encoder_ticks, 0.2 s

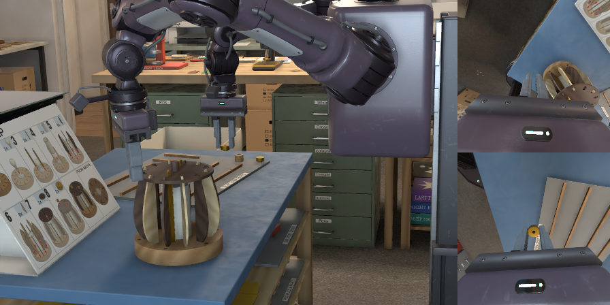R joints 118 68 -122 105 -82 8 -147, 448 -368 140, 0 0 -100, 100 3 0, 23. L joints 129 44 -124 108 -74 27 3, 464 209 220, -2 -6 -100, 54 -84 4, 8. Torso joints 772. Base. Camera -27 1445 574, 24 -94 -24, -97 -24 -4
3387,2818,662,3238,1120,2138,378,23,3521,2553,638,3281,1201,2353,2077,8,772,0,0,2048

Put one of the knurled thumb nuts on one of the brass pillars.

3432,2732,632,3288,1149,2183,402,17,3521,2554,638,3281,1202,2353,2077,9,772,0,0,2048
